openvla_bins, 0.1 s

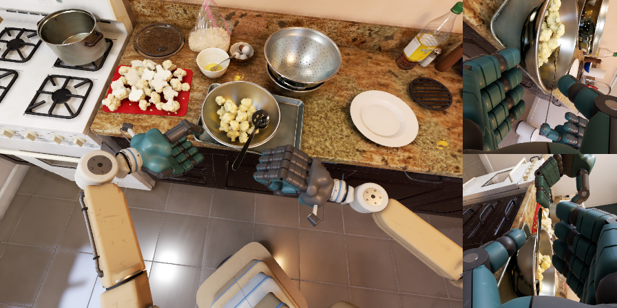R 99 52 620, -94 -23 25, -4 -65 -76, 40, tips 0 -34 180, 43 31 183, 14 31 183, -14 31 183, -43 31 183. L -118 -40 645, 62 -29 73, 43 -65 -62, 50, tips 0 40 180, 43 -36 184, 14 -36 184, -14 -36 184, -43 -36 184. Camera 731, 4 -41 -91

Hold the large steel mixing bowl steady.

done
